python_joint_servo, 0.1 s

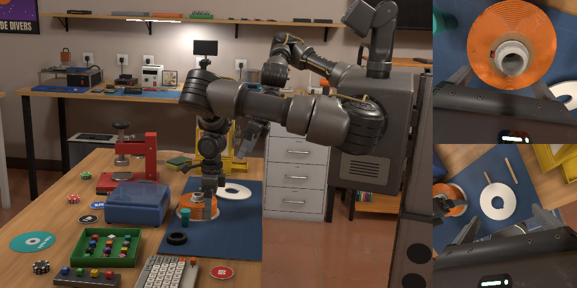R joints 110 24 -108 133 -71 -13 15, 460 -147 151, 33 9 -94, 4 -100 -8, 110. L joints 100 7 -121 99 -59 5 16, 495 83 26, 1 0 -100, 28 -96 0, 107. Torso joints 670. Camera -10 1337 643, 35 -89 -29, -93 -37 3
right.servo_j([1.925, 0.427, -1.883, 2.323, -1.243, -0.221, 0.269])
right.gripper.move(0.110)
left.servo_j([1.740, 0.129, -2.119, 1.725, -1.026, 0.083, 0.284])
left.gripper.move(0.107)
torso.move(0.670)

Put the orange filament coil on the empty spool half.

right.servo_j([1.908, 0.412, -1.884, 2.293, -1.243, -0.214, 0.114])
right.gripper.move(0.103)
left.servo_j([1.768, 0.136, -2.100, 1.751, -1.042, 0.098, 0.303])
left.gripper.move(0.110)
